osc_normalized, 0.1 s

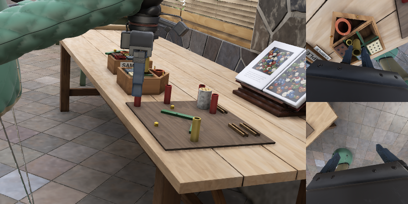R 639 -540 1076, 0 0 -100, 0 -100 0, 110. L 645 464 951, -1 0 -100, -43 -90 0, 27. Camera 662 -1408 1310, 2 95 -30, 100 1 9

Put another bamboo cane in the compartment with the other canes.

[0.000, 0.000, 0.000, 0.000, 0.000, 0.000, -1.00, -0.001, 0.002, -0.033, 0.000, 0.000, 0.000, 0.62]
